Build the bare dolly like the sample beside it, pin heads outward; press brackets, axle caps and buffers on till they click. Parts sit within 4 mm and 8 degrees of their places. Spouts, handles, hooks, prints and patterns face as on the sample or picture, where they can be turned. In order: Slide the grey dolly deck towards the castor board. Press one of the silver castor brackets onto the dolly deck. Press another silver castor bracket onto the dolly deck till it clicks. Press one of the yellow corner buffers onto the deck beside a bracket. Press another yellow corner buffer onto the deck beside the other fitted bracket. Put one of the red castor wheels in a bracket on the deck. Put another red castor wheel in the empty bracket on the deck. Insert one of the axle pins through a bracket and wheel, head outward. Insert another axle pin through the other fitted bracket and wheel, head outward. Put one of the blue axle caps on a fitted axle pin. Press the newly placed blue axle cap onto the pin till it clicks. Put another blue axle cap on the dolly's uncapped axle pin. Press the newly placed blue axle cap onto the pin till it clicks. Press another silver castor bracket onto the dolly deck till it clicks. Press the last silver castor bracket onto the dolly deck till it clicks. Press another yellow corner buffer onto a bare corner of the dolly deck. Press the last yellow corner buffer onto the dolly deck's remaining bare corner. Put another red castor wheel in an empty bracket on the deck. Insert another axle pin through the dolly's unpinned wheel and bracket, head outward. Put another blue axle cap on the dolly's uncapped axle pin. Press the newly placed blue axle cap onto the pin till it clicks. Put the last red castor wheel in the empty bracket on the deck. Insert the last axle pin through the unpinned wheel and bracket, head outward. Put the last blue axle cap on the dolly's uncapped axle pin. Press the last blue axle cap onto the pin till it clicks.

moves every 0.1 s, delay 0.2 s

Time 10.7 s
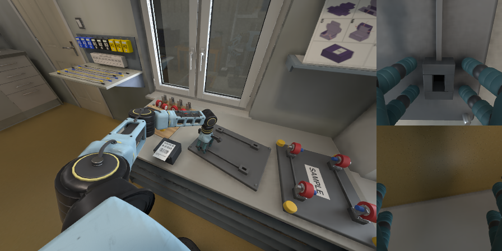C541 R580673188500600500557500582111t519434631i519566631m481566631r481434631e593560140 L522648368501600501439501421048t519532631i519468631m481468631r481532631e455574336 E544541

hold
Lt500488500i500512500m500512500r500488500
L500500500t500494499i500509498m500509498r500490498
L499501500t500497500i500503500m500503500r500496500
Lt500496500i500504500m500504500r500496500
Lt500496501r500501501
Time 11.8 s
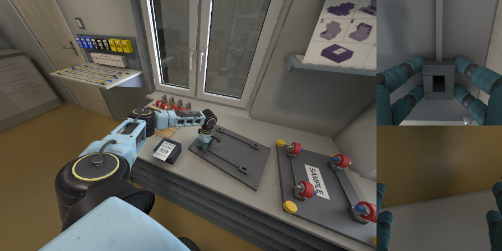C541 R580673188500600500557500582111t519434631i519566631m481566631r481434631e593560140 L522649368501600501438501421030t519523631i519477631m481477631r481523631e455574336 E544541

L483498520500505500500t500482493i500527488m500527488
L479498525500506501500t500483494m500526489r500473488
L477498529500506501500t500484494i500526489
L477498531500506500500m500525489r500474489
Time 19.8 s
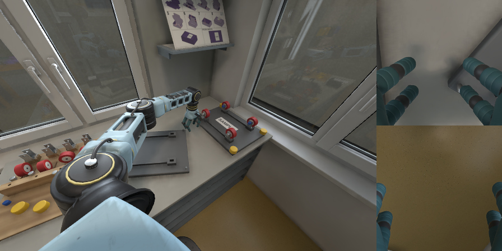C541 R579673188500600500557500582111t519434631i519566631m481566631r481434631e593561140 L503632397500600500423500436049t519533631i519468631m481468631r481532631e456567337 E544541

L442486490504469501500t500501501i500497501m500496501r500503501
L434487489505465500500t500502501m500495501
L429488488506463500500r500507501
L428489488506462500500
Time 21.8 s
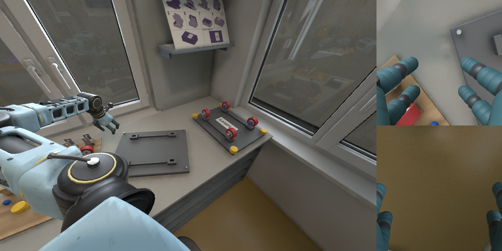C541 R580673188500600500557499582111t519434631i519566631m481566631r481434631e593560140 L380620377486594530598518489045t519531631i519469631m481469631r481531631e393546288 E544541

L436504489510468491500
L443506490509471492500
L457506493507478494500
L471505495505485496500
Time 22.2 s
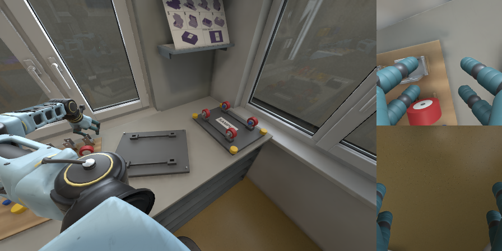C541 R580673188500600500557499582111t519434631i519566631m481566631r481434631e594560140 L359621374484592535596506526045t519531631i519469631m481469631r481531631e393549285 E544541

L486502498
L495501499501497500500
hold
hold
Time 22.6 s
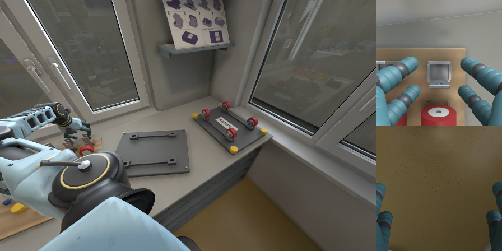C541 R580673188500600500557499582111t519434631i519566631m481566631r481434631e594560140 L349623372483591537590500543045t519531631i519469631m481469631r481531631e392553286 E544541

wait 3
L501499500
L502499500
hold
L501499500
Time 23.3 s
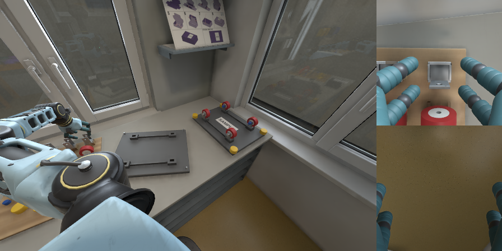C541 R580673188500600500557499582111t519434631i519566631m481566631r481434631e594560140 L349623372482591537590500543045t519531631i519469631m481469631r481531631e392553286 E544541

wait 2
L500506500
L499513501
L499523501
L499528500
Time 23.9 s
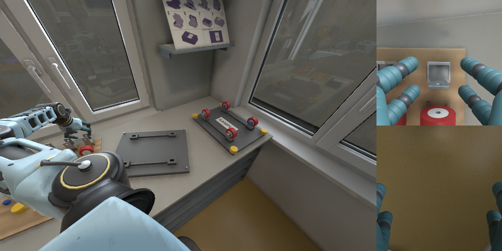C541 R580673188500600500557499582111t519434631i519566631m481566631r481434631e594560140 L349624372482591537590500543045t519531631i519469631m481469631r481531631e393554287 E544541

L501525500500501500500
L501517499
hold
L500502499
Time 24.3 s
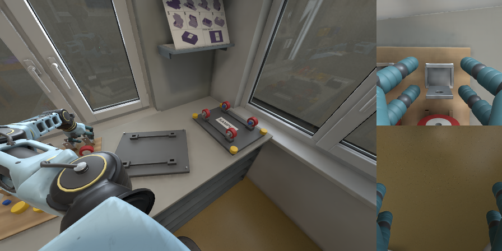C541 R580673188500600500557499582111t519434631i519566631m481566631r481434631e594560140 L349633373483591537590500543045t519531631i519469631m481469631r481531631e393557289 E544541

hold
hold
Lt500494500i500506500m500506500r500494500
L501501500t500497499i500504499m500504499r500496499
Lt500489497i500516496m500516496r500484496
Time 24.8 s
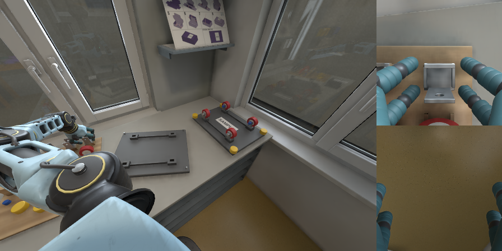C541 R580673188500600500557499582111t519434631i519566631m481566631r481434631e594560140 L349635373483591537591500542045t519531631i519469631m481469631r481531631e393558289 E544541

Lt500495500i500505500m500505500r500495500
Li500503501m500503501r500496501
L500498499t500499500i500503500m500503500r500497500
L500494499t500490496i500518494m500517494r500482494
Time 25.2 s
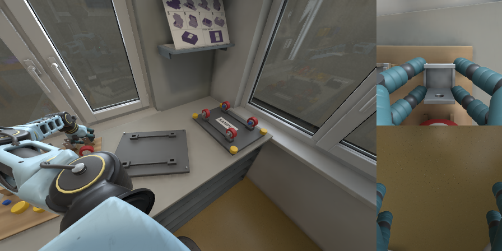C541 R580673188500600500557500582111t519434631i519566631m481566631r481434631e594560140 L349635373483591537591500542027t519522630i519479630m481479630r481522630e393558289 E544541

L501488500t500481492i500530486m500529486r500471486
L506478500t500481492i500530485m500530485r500470485
L514470500m500529486r500471486
L531467500501502500500t500483494i500528486m500528487r500472487
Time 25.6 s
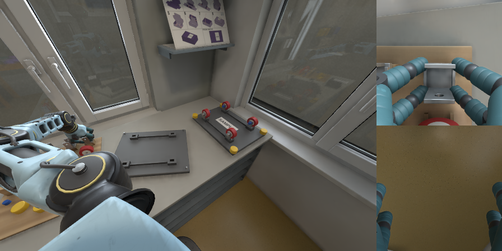C541 R580673188501600500557500582111t519434631i519566631m481566631r481434631e594560140 L349634373483591537591500542023t519520630i519481630m481480630r481520630e393557289 E544541

L547471501500504500500
L562478502500505500500t500484494e499476483
L572484503500506500500i500527487m500527487r500473487e500481489
L577489503500507500500
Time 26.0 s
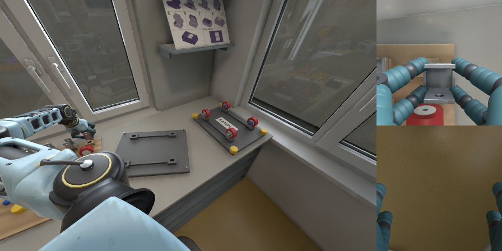C541 R580673188501600500557500582111t519434631i519566631m481566631r481434631e594560140 L358624373483591538591500541023t519520629i519481630m481481630r481519630e392550284 E544541

L578491503500507499500
L579494503500507499500m500527488
L579495503500506499500
L580496503500507499500
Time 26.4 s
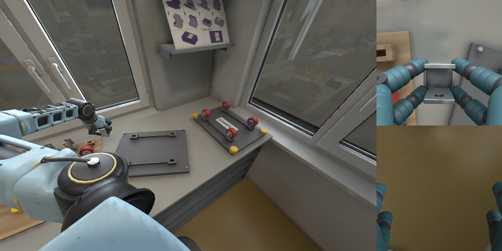C541 R580673188500600500557500582111t519434631i519566631m481566631r481434631e594561140 L384620374485591539594501534023t519520629i519481630m481481630r481519630e393543281 E544541

L579497503500507499500
L579499502500507499500
L579500502500506499500e508511531
L578501502500506499500
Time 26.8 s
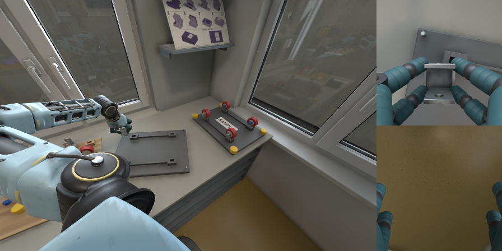C541 R580673188500600500557500582111t519434631i519566631m481566631r481434631e594561140 L415618376489591540597501525023t519520629i519481630m481480630r481519630e395541289 E544541

L578501503500507499500
L577503503500507499500
L576505503501507500500
L572508502501506500500
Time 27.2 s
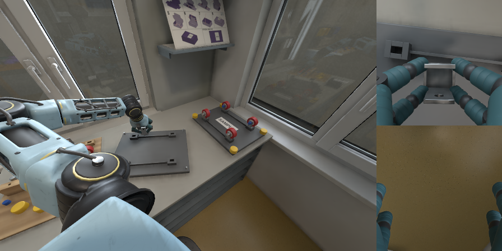C541 R580673188500600500557500582111t519434631i519566631m481566631r481434631e593560140 L439619377492591540598501519023t519520629i519481630m481481630r481519630e398545298 E544541

L565509501501505500500
L549509501500504499500
L533507500500503499500
L516503499
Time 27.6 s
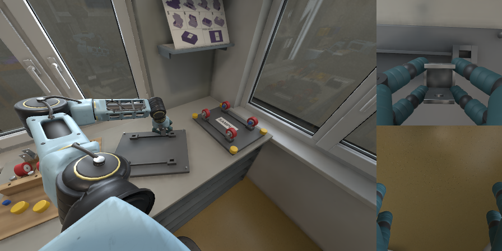C541 R580673188500600500557500582111t519434631i519566631m481566631r481434631e593560140 L465622378494591541599501511023t519520629i519481630m481481630r481519630e407552314 E544541

hold
L501499499
hold
hold
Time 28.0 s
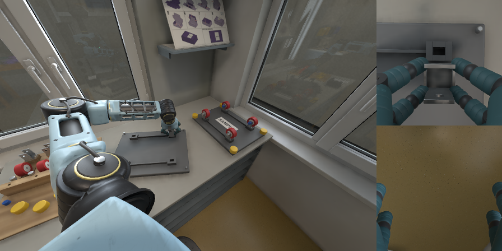C541 R580673188500600500557500582111t519434631i519566631m481566631r481434631e593560140 L474624378496591541600501509023t519520629i519481630m481481630r481519630e411555319 E544541

hold
hold
L499498498
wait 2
L499499499t500485495
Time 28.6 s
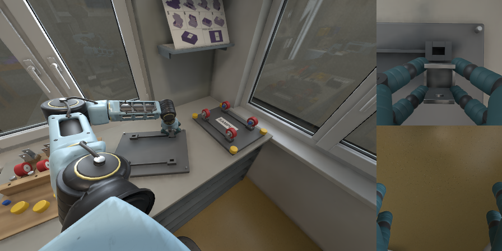C541 R580673188500600500557500582111t519434631i519566631m481566631r481434631e593560140 L474624378496591541600500509023t519520629i519481630m481481630r481519630e411555319 E544541

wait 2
L499498499
L499498502
L499499508
L498500515
L497501522499499499500
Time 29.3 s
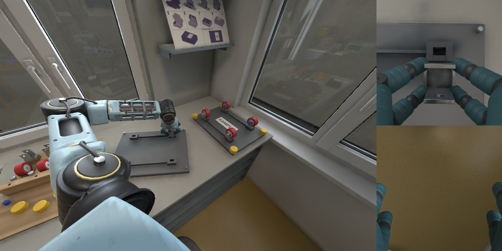C541 R580673188500600500557500582111t519434631i519566631m481566631r481434631e593560140 L473624379496591541600500509023t519520630i519481630m481481630r481520630e411555319 E544541

L497503523
L497504518i500526488m500526488r500474488
L499506509
L499508503
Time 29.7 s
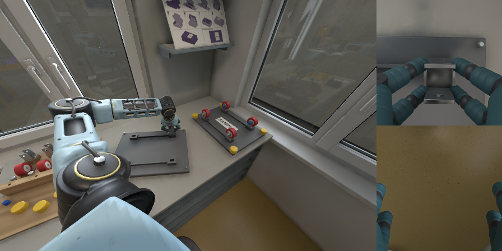C541 R580673188500600500557500582111t519434631i519566631m481566631r481434631e593560140 L473625386496592540600500510023t519520630i519481630m481481630r481520630e413556321 E544541

L499511500
L500514499
L500515499
L500514500500500500500
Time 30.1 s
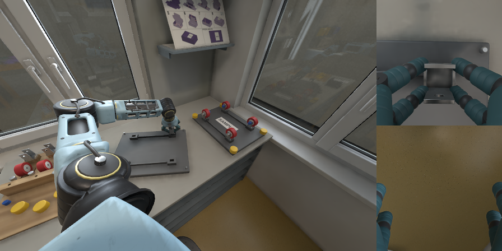C541 R580673188500600500557500582111t519434631i519566631m481566631r481434631e593560140 L472629388496592540600500510023t519520630i519481630m481481630r481520630e415558322 E544541

L499512500
L499513500
L499514501
hold
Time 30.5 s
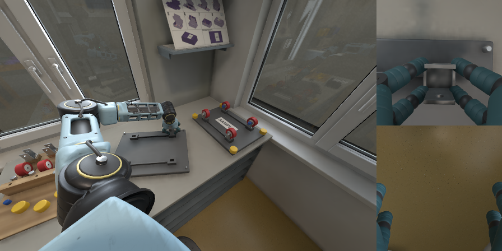C541 R580674189500600501557499582111t519434631i519566631m481566631r481434631e593561141 L472632389497591541600499510023t519520630i519481630m481481630r481519630e416559324 E544541

Lt500484494i500526487
hold
L499510501t500483493i500527486m500527487r500473487
L499504500
L499500499t500482493i500528486m500528486r500471486
L499497499i500529486m500529486
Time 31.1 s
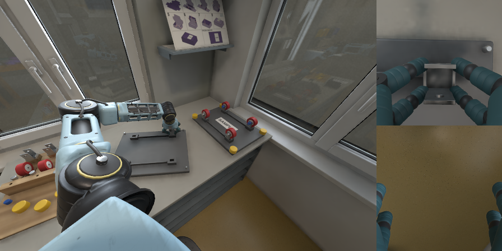C541 R580674189500600501557499582111t519434631i519566631m481566631r481434631e593561142 L472632389497591541600499510023t519520629i519481630m481481630r481520630e416559324 E544541

L499495499i500530485m500530485r500470485
hold
hold
Lm500529486
